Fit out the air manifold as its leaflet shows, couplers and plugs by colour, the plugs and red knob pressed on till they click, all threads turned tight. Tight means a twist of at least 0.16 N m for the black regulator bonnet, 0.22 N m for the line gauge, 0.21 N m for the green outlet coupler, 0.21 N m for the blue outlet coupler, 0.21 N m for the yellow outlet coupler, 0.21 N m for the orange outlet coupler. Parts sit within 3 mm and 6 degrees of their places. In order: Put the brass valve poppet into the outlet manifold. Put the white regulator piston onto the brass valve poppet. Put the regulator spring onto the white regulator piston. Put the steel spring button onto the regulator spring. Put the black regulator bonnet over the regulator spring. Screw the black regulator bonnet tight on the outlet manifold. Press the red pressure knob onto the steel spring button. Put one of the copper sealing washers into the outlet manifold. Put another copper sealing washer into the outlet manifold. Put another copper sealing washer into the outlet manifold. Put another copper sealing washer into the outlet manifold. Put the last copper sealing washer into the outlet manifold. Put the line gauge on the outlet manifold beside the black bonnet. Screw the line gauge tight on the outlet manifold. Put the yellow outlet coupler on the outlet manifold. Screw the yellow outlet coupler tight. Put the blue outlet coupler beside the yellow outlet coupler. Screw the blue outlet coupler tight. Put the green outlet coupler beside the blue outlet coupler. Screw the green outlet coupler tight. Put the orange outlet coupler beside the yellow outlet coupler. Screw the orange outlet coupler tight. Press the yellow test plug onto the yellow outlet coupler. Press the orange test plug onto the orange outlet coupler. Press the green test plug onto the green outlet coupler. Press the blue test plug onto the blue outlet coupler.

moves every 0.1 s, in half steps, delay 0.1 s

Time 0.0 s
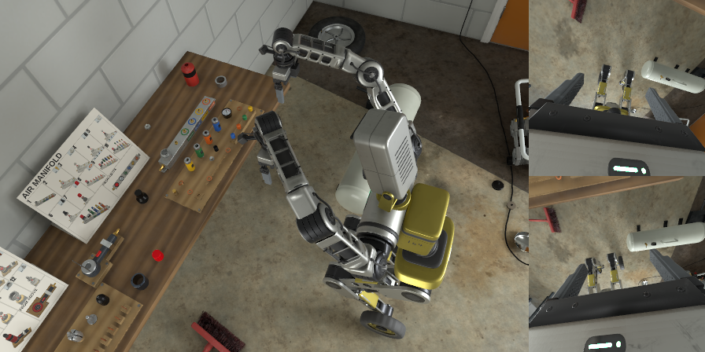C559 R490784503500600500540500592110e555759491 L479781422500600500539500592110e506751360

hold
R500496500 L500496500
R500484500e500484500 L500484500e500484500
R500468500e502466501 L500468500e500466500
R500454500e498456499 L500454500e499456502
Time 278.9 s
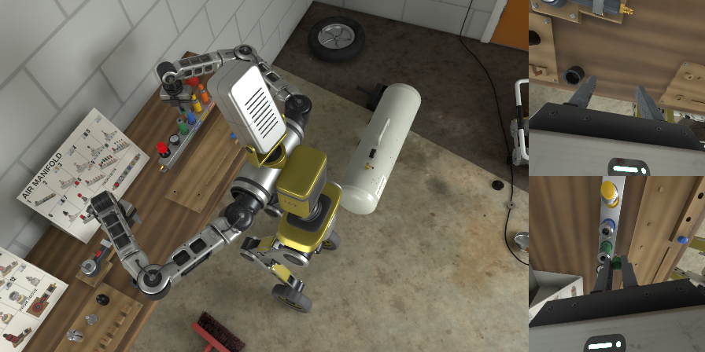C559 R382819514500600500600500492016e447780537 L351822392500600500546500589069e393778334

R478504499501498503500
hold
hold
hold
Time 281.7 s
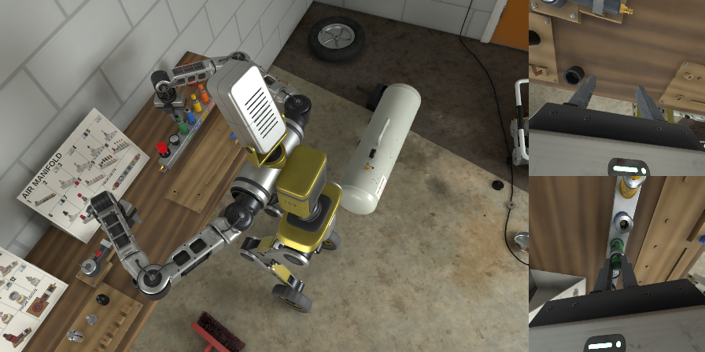C559 R378827514500600500600500493016e446784536 L351822392500600500546500589069e393778334

hold
hold
hold
hold
hold
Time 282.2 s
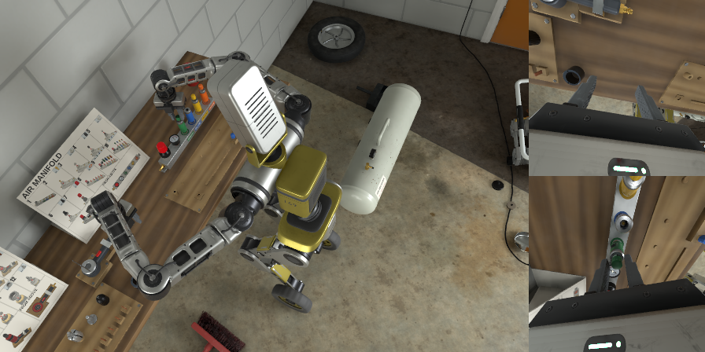C559 R378826514500600500600500493027e445784536 L351822392500600500546500589069e393778334

R502482501
R508464498500498500503
R536466492500496500500
R567484486500496500500e544488537
R589502482500496500500e557498547
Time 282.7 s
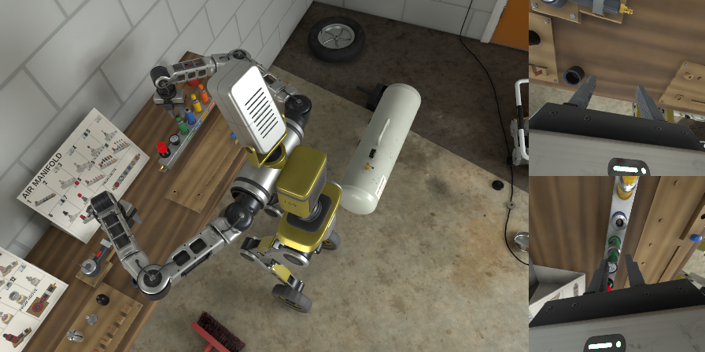C559 R383820512499600500600501495030e450781540 L351822392500600500546500589069e393778334

R600516479
R600528479498496499500
R600534479499496497500
R600540479499496497500
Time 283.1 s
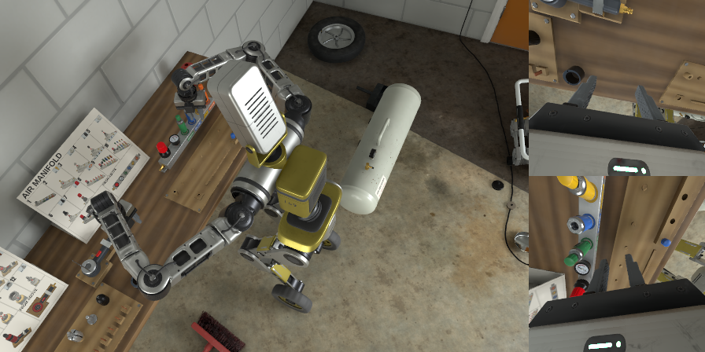C559 R404824508499600500600501498030e464784550 L351822392500600500546500589069e393778334

R597544480499496497500
R590550481498496499500
R578554483498496499500
R554548488
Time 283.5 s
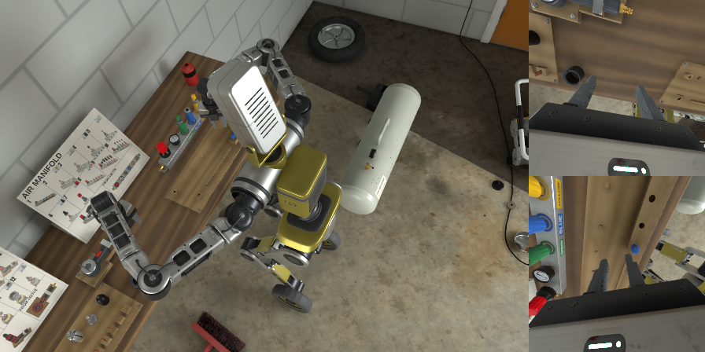C559 R424834504499600500600501501030e476790555 L351822392500600500546500589069e393778334

R529538493501498498500
R511522497
hold
hold
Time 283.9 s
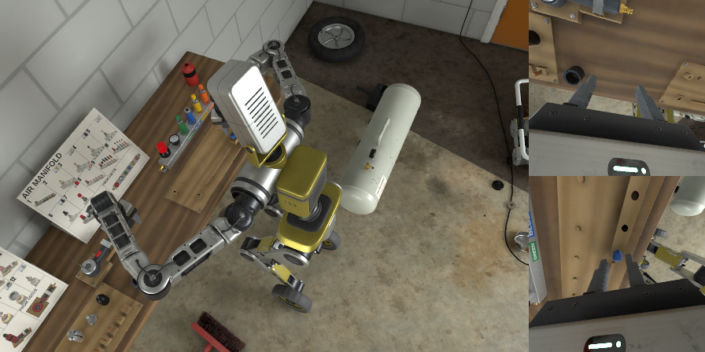C559 R430841502499600501600501502030e478792555 L351822392500600500546500589069e393778334

hold
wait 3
R500516500
R500530500
R500534500
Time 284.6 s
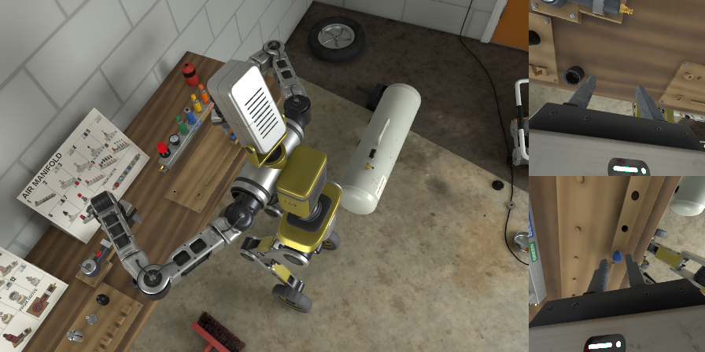C559 R430843502500600501600500502030e478794555 L351822392500600500546500589069e393778334

R500530500
R500518500
hold
hold
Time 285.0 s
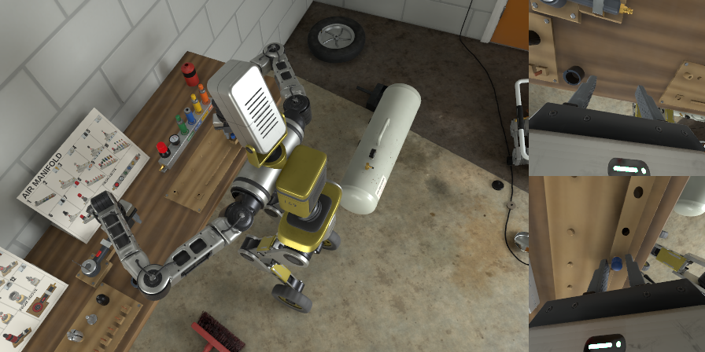C559 R430848502500600500600500502030e478796555 L351822392500600500546500589069e393778334

R500500500500500500470
hold
hold
hold
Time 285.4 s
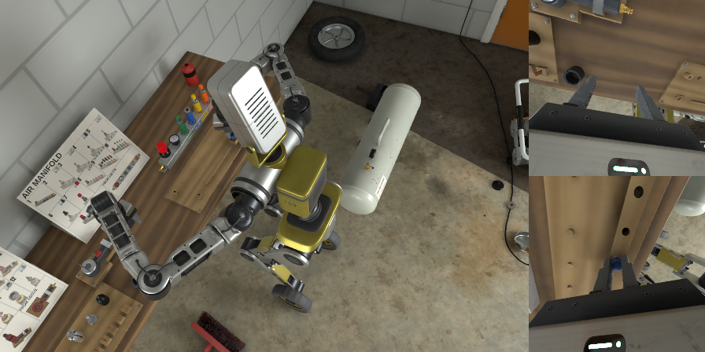C559 R430848502500600500600500502016e478796555 L351822392500600500546500589069e393778334

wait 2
R500478500500498500500e501482503
R496456503500496500500
R478440511500496500500
R459436521498496499500
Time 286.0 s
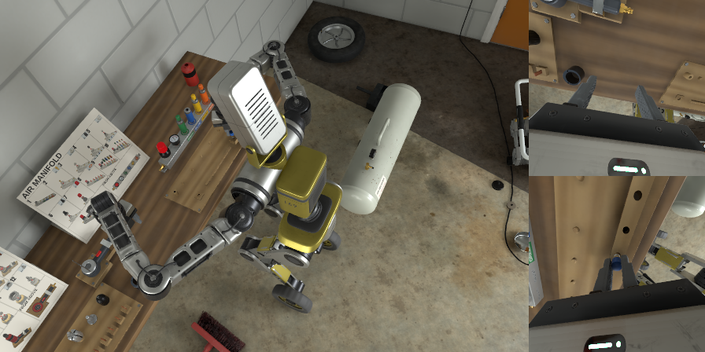C559 R428840503499600501600501504016e478791555 L351822392500600500546500589069e393779334

R440440531498494499500
R424446539500494500500
R417452544502494501500
R416458546502494501500
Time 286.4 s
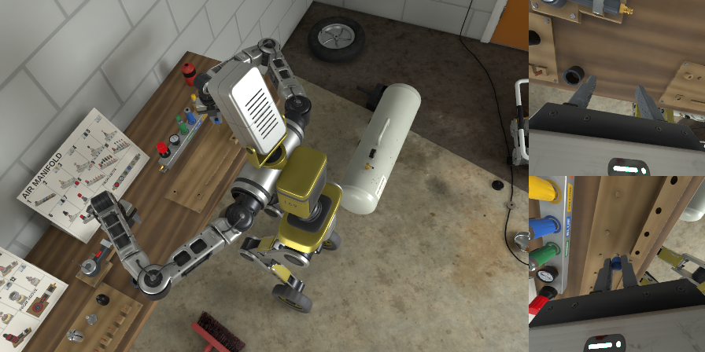C559 R413828511500600500600500509016e470787553 L351822392500600500546500589069e393779334

R414462546502496501500
R414466546502496501500
R416472546502494501500e448478470
R420478543501494503500e449480468
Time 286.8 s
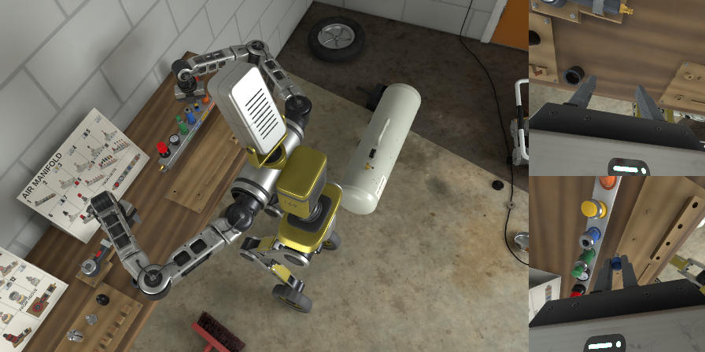C559 R394820521501600500599499513016e459782547 L351822392500600500546500589069e393779334

R439490533501496503500e464486474
R461502522502498501500e474498481
R481504510e487500491
R494502503
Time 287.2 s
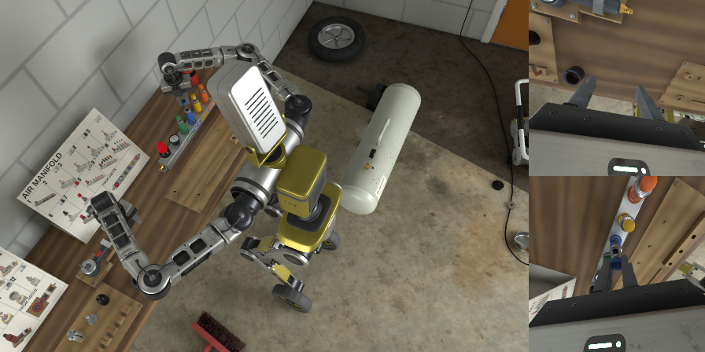C559 R385819526500600500599500515016e453781542 L351822392500600500546500589069e393778334

hold
hold
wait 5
R500506500
R500510500
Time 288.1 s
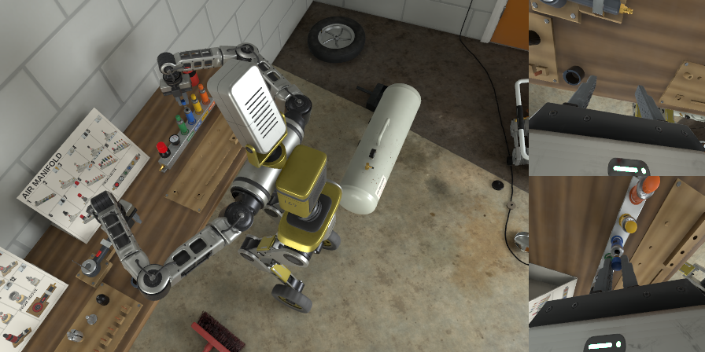C559 R385819527500600500599500515016e453781542 L351822392500600500546500589069e393778334

R500514500
R500518500
R502524501
R502526501
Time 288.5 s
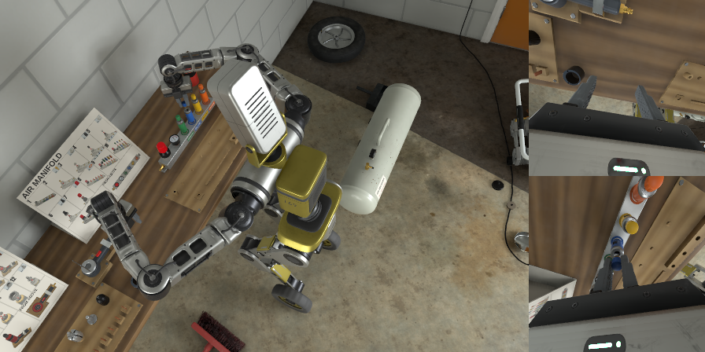C559 R385823527500600500599500515016e454783543 L351822392500600500546500589069e393778334

R500526500
R500532500
R500530500
R500534500
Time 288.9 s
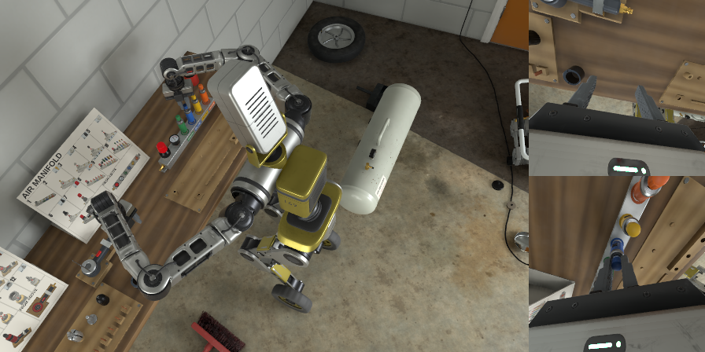C559 R385826527499600500599501514016e454784544 L351821392500600500546500589069e393778334

hold
R500524500
R500510500
R500496500
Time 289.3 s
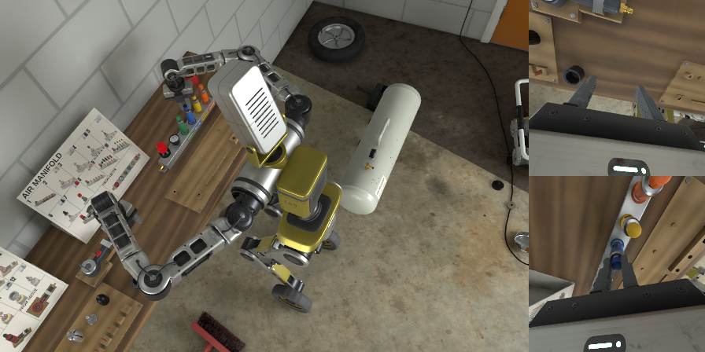C559 R385827527499600500599501514016e454785544 L351822392500600500546500589069e393778334

R500494500
hold
hold
hold
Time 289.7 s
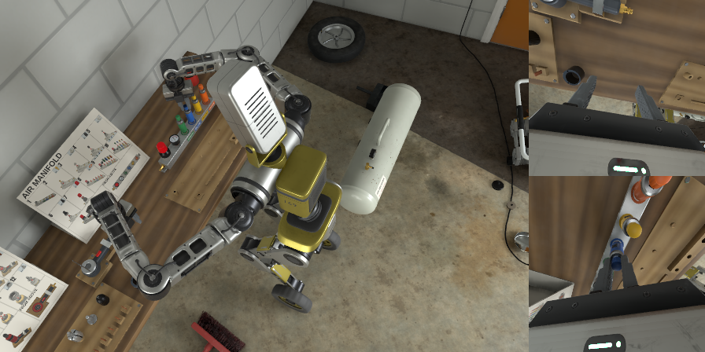C559 R385827527500600500599500515016e454785543 L351822392500600500546500589069e393778334

R500494500500500500511
hold
hold
hold
hold
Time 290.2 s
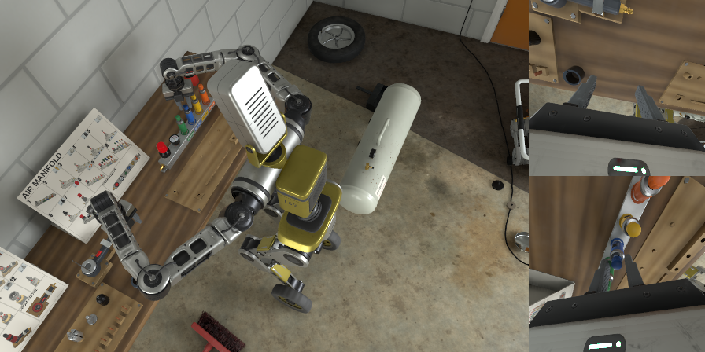C559 R385826527500600500599500514027e454784543 L351822392500600500546500589069e393778334

hold
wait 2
R502480501
R507460499500500500540
R528446495500498500540
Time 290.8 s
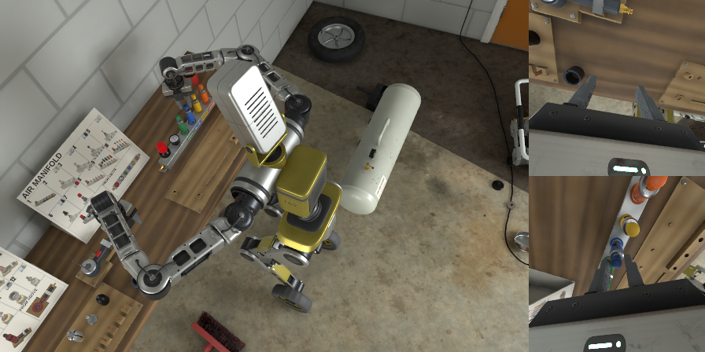C559 R385822527500600500599500515045e454782543 L351822392500600500546500589069e393778334

R551440494500500500525e541460520
R573448492e560452528
R585460489500500500500e572458530
R588476488
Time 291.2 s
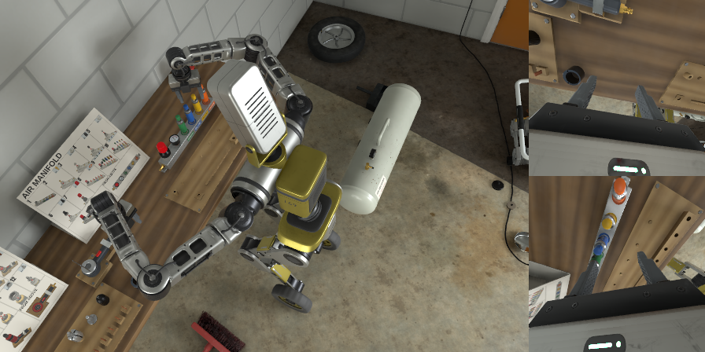C559 R400811525499600500599501515070e466774549 L351822392500600500546500589069e393778334

R581486489
R559498491
R537508495
R517508498
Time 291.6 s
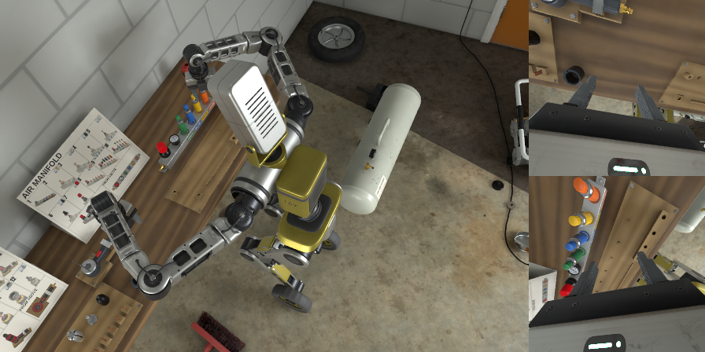C559 R413810523499600500599501515070e476774553 L351822392500600500546500589069e393778334

hold
hold
hold
hold
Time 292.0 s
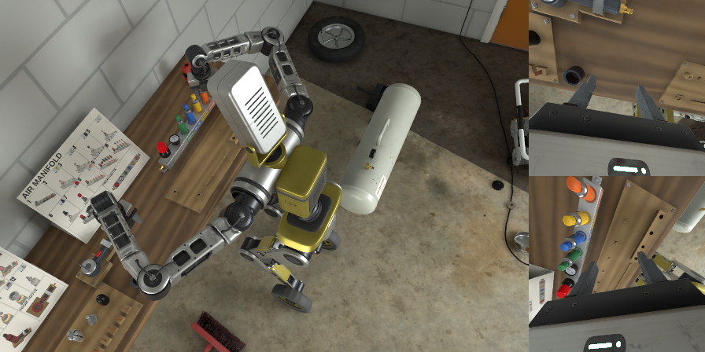C559 R414810523500600500599500515070e477774553 L351822392500600500546500589069e393778334

hold
hold
hold
hold
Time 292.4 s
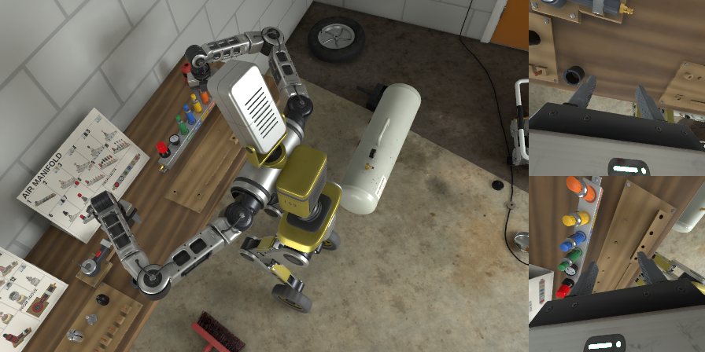C559 R414810523500600500599500515070e477774553 L351822392500600500546500589069e393778334

hold
